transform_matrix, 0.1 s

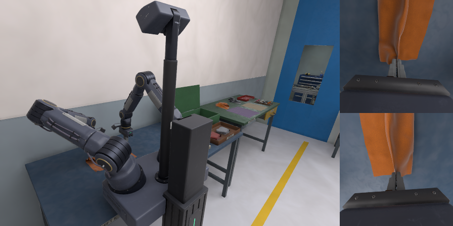R 480 -109 875, 0 3 -100, 100 -2 0, 2. L 485 130 874, -1 -2 -100, -100 3 0, 2. Base. Camera -515 498 1523, 65 -68 -33, -71 -70 6
right matrix: 0.016 1.000 0.003 0.480 1.000 -0.016 0.027 -0.109 0.027 0.003 -1.000 0.875; gripper: 0.002
left matrix: -0.030 -1.000 -0.006 0.485 -0.999 0.030 -0.023 0.130 0.023 0.005 -1.000 0.874; gripper: 0.002
base: 0.000 0.000 0.000

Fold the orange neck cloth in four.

right matrix: 0.025 1.000 0.000 0.463 1.000 -0.025 0.017 -0.110 0.017 -0.001 -1.000 0.859; gripper: 0.000
left matrix: -0.038 -0.999 -0.001 0.469 -0.999 0.038 -0.017 0.129 0.017 0.000 -1.000 0.859; gripper: 0.000
